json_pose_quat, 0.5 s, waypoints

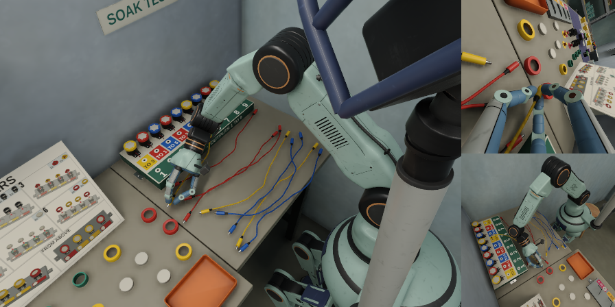R 440 250 42, -16 82 -55, 79 44 43, 6, tips 0 -10 146, 12 7 147, -8 5 145. Base. Camera -1 489 781, 43 -49 -76, -77 -64 -3
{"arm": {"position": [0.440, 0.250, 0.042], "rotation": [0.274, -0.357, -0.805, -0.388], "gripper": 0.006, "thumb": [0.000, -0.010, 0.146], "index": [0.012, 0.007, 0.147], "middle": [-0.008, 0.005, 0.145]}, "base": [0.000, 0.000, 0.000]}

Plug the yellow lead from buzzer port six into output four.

{"arm": {"position": [0.440, 0.250, 0.061], "gripper": 0.000, "thumb": [0.000, 0.003, 0.138], "index": [-0.005, -0.003, 0.136], "middle": [0.008, -0.007, 0.133]}}
